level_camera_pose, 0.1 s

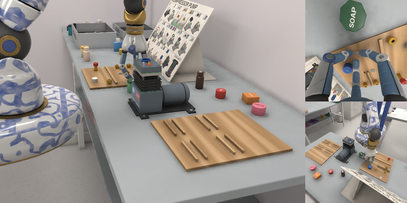R -53 374 1088, 0 100 0, -84 0 54, 22, tips 0 -19 147, 17 10 147, -16 9 146. Base. Camera 406, 1 40 92, 100 -3 0
R487593522500600500416500554022t500500500i500500500m500500500 B500500500

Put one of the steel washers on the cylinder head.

R487596522500600500416500554022m500501500
